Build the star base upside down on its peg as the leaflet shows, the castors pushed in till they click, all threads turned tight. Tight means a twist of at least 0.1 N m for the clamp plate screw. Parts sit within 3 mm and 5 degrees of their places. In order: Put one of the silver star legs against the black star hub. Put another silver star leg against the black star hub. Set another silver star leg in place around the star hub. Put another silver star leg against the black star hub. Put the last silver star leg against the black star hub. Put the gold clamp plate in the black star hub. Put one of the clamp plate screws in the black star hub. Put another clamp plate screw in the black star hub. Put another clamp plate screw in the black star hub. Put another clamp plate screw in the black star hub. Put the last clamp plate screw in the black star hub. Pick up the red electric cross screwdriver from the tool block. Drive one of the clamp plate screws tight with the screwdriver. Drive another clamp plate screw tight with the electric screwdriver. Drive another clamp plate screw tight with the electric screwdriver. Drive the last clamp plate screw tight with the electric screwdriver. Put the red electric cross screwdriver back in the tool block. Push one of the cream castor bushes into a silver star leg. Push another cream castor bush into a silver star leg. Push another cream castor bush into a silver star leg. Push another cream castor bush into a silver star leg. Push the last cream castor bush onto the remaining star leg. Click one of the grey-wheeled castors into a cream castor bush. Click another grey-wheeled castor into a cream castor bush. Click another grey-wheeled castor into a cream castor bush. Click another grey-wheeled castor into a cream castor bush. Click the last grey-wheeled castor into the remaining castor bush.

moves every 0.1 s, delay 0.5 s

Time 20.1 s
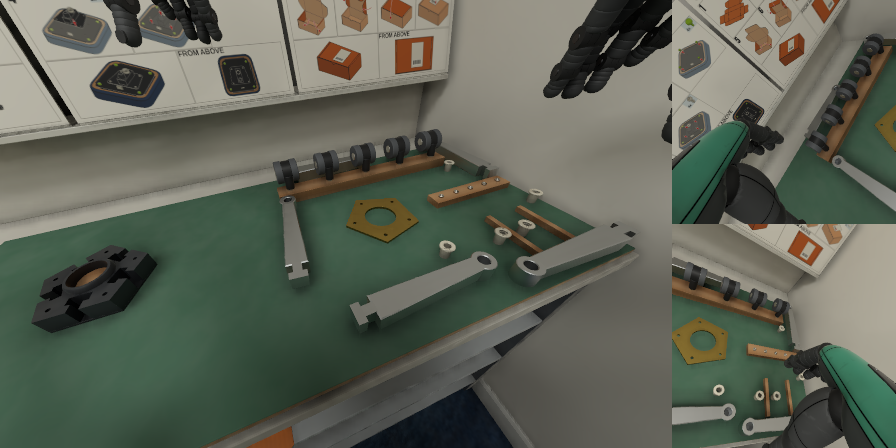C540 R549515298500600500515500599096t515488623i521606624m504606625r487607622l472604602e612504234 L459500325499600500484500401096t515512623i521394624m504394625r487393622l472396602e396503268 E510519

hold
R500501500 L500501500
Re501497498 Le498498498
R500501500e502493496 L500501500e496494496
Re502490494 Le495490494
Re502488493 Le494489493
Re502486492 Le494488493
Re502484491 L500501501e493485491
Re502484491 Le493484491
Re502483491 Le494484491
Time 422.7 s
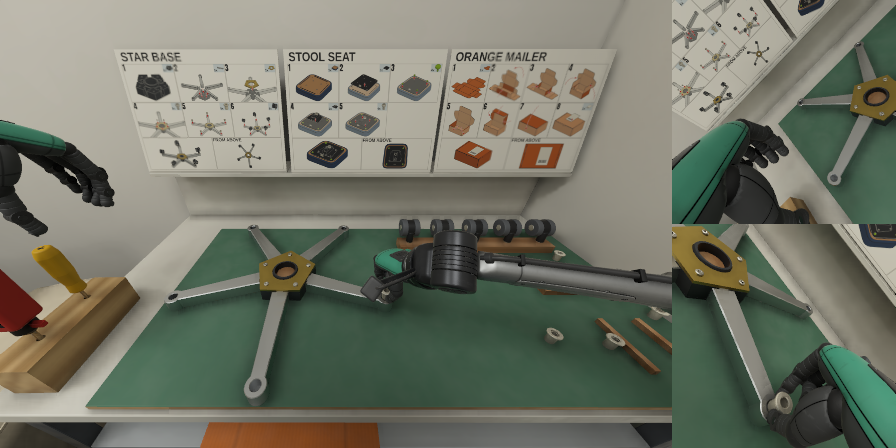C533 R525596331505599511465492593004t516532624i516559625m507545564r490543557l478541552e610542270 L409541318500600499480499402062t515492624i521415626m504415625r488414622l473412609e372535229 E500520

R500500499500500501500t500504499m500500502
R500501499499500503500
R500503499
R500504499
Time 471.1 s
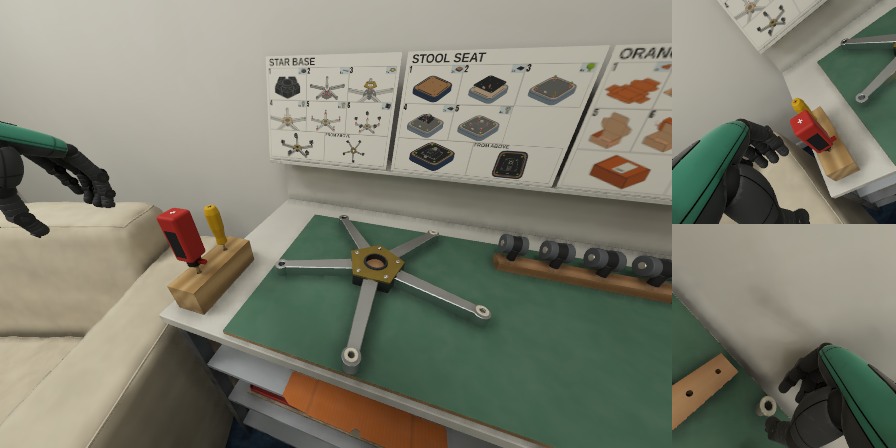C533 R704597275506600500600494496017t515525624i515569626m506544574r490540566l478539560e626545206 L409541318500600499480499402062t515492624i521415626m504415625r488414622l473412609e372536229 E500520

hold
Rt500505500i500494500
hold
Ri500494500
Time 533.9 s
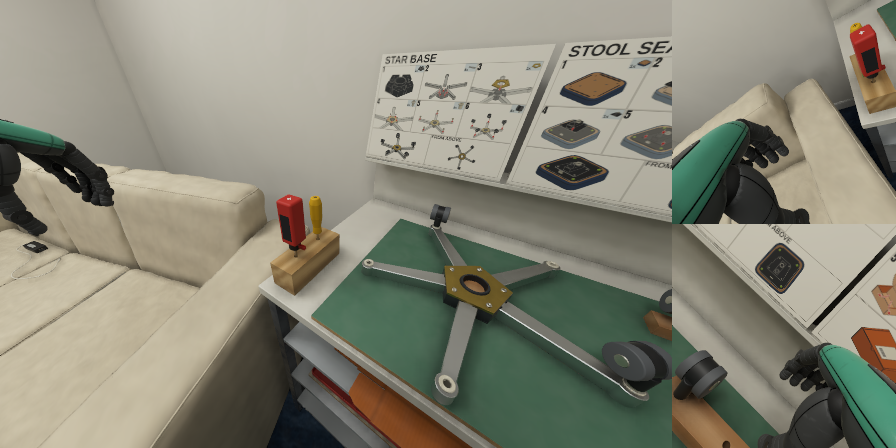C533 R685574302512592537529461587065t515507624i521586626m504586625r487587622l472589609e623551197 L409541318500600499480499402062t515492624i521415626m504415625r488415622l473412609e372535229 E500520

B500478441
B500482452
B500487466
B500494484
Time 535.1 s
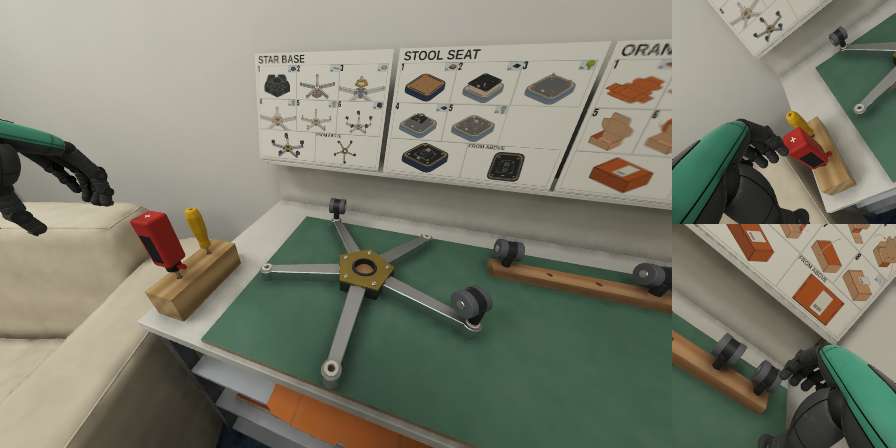C533 R685574302512592537529461587065t515507624i521586626m504586625r487587622l472589609e624551197 L409541318500600499480499402062t515492624i521415626m504415625r488414622l473412609e372535229 E500520

R509504526
R513506536
R515507541
R515506543
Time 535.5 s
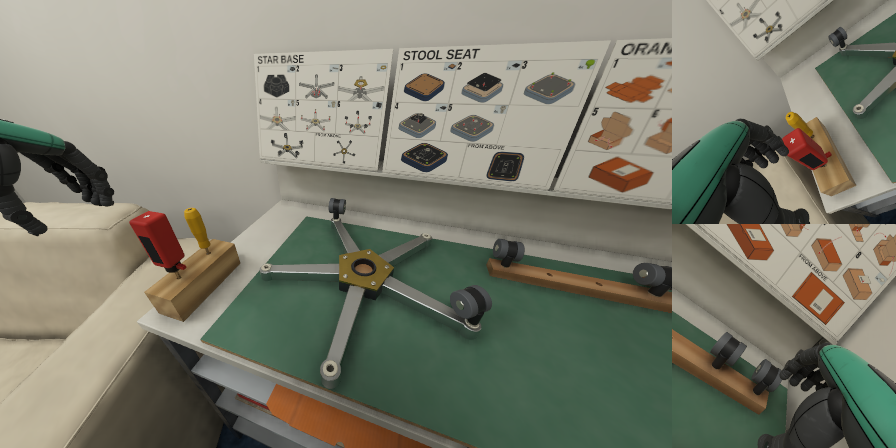C533 R685575302512592537529461587065t515507624i521586626m504586625r487587622l472589609e623551197 L409541318500600499480499402062t515492624i521415626m504415625r488414622l473412609e372535229 E500520

R514506542
R512505535
R510503527
R507501515
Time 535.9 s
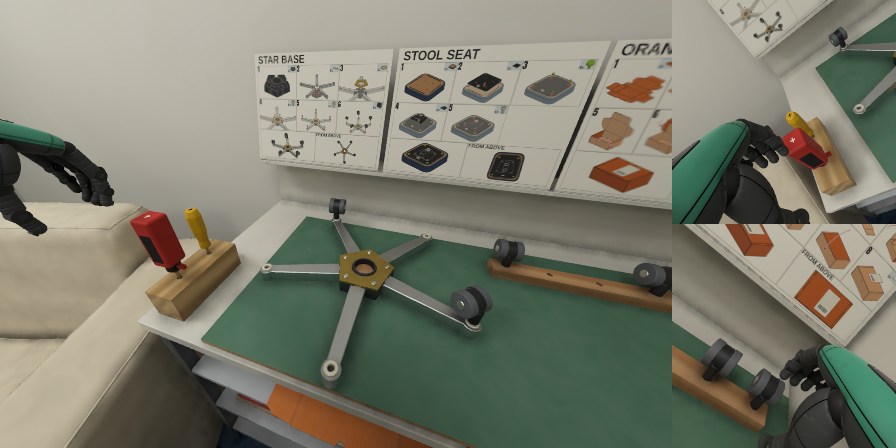C533 R689576314512592537529461588065t515507624i521586626m504586625r487587622l472589609e626548206 L409541318500600499480499402062t515492624i521415626m504415625r488414622l473412609e372535229 E500520

R503500505
hold
hold
hold
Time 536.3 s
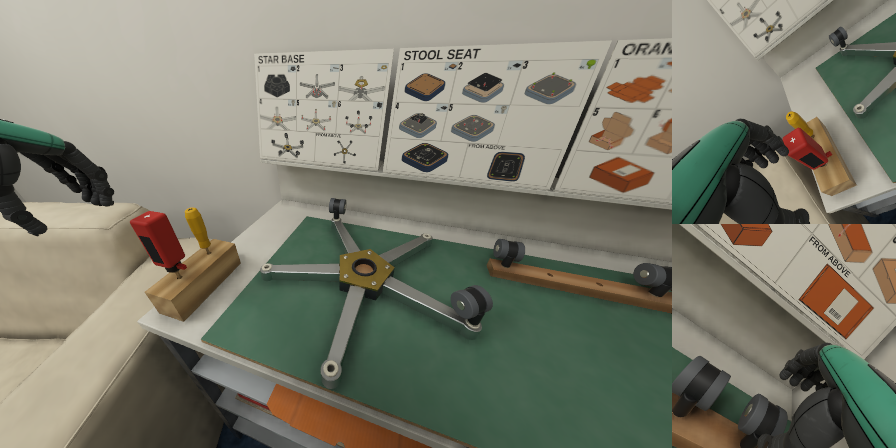C533 R694579330512592537529461588065t515507624i521586626m504586625r487587622l472589609e628542227 L409541318500600499480499402062t515492624i521415626m504415625r488414622l473412609e372535229 E500520

hold
R500500499
hold
R501499499
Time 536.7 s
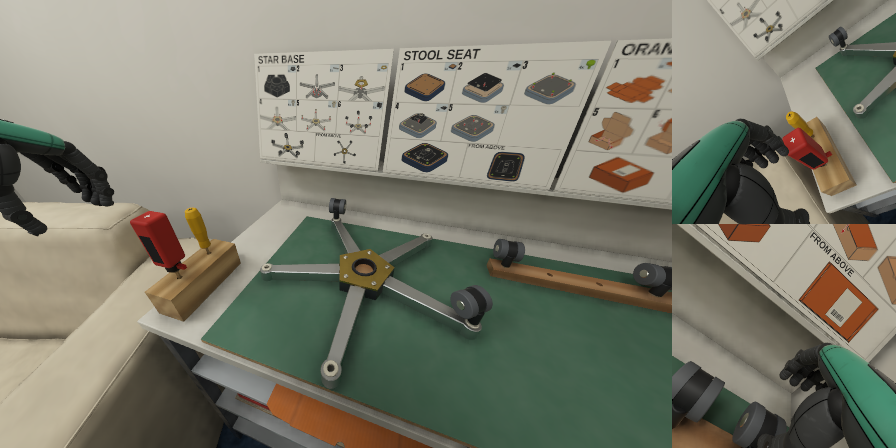C533 R696579333512592537529461587065t515507624i521586626m504586625r487587622l472589609e627541233 L409541318500600499480499402062t515492624i521415626m504415625r488414622l473412609e372535229 E500520

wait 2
R500507500500500501500
R500514500500499502500
R501517499
R501516500
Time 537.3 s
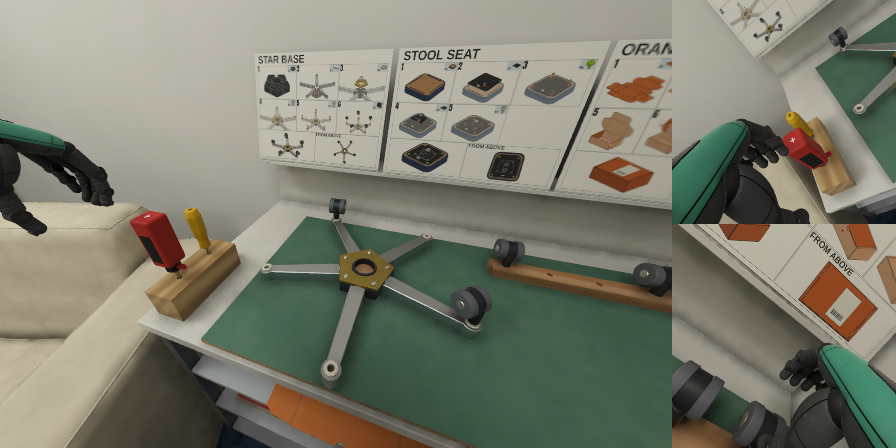C533 R696579333512592537529461587065t515507624i521586626m504586625r487587622l472589609e627541233 L409541318500600499480499402062t515492624i521415626m504415625r488414622l473412609e372535229 E500520

R501514499500500501500
R500512500
R500512500
R499511500
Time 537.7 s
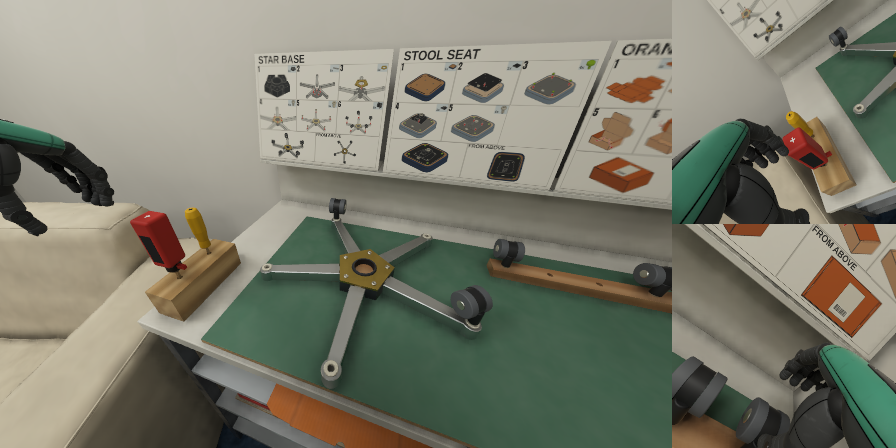C533 R696582333511592537529461588065t515507624i521586626m504586625r487587622l472589609e627541234 L409541318500600499480499402062t515492624i521415626m504415625r488414622l473412609e372535229 E500520

R500507499
hold
R500500500
hold
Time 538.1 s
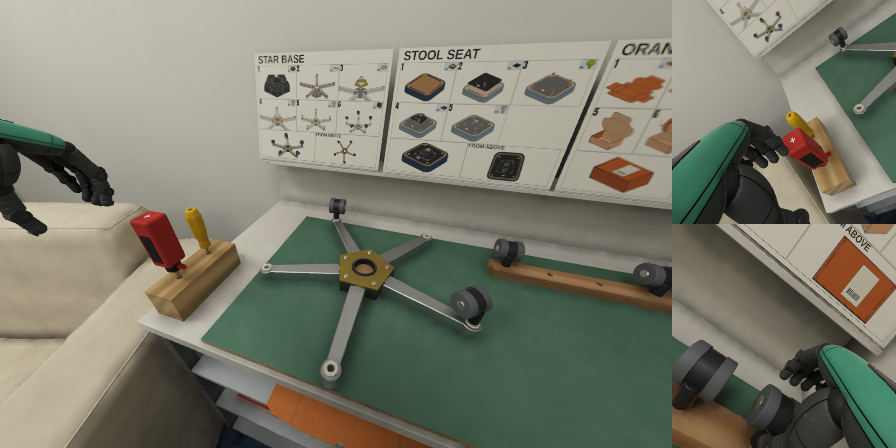C533 R696589333509592537529462588065t515507624i521586626m504586625r487587622l472589609e627542236 L409541318500600499480499402062t515492624i521415626m504415625r488414622l473412609e372535229 E500520

Rt500503500i500498500m500497501r500497500l500496500
Rt500505500i500496500m500495501r500495500l500494500
Rm500495500r500495500l500494500
Rt499505500i500496500m500495500r500495500l500494500
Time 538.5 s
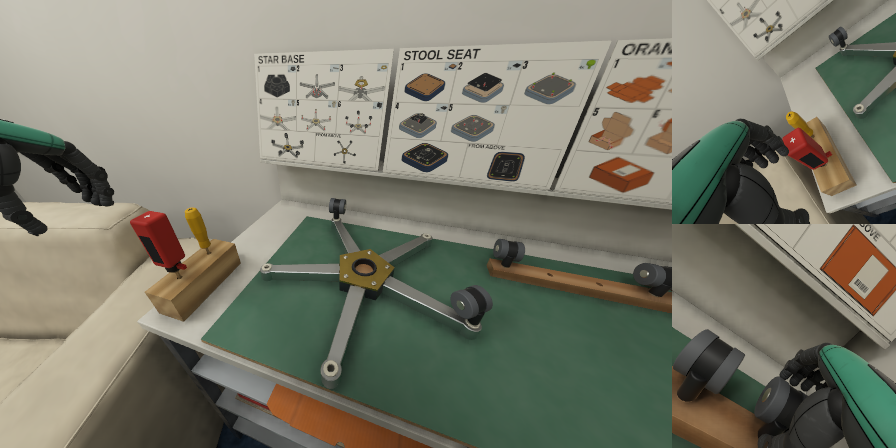C533 R696592333509592537529462588065t515507624i521586626m504586625r487587622l472589609e627543237 L409541318500600499480499402062t515492624i521415626m504415625r488414622l473412609e372535229 E500520

Rt499499500i500495500m500495500r500495500l500494500
Rm500495500r500495500l500494500
Ri500495500m500495500r500495500l500494500
Ri500495500m500495500r500495500l500494500
Ri500498500m500500499r500495500l500494500
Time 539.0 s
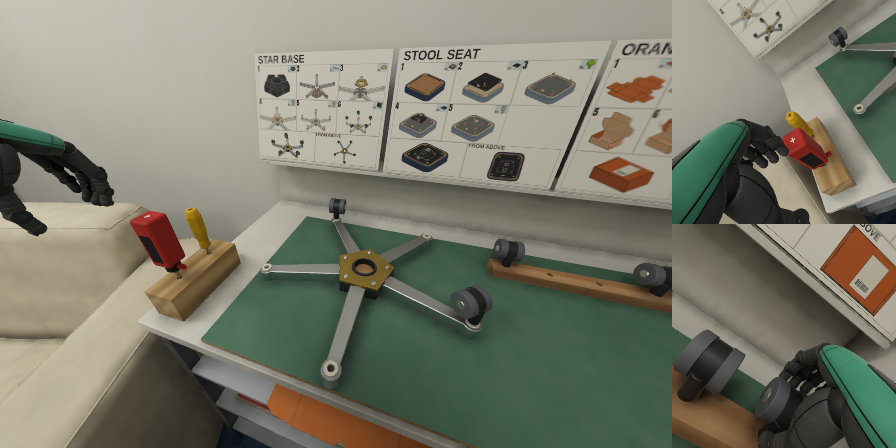C533 R696592333509592537529462588057t516510624i521583626m504582625r487583622l472583609e627543237 L409541318500600499480499402062t515492624i521415626m504415625r488414622l473412609e372535229 E500520

Rt501519499i500492499m500497499r500498500l500499500
Rt503537493i500484497m500492498r501496499
Rt504549485i500476494m500487497r501494499
R500499500t503546485i500476493
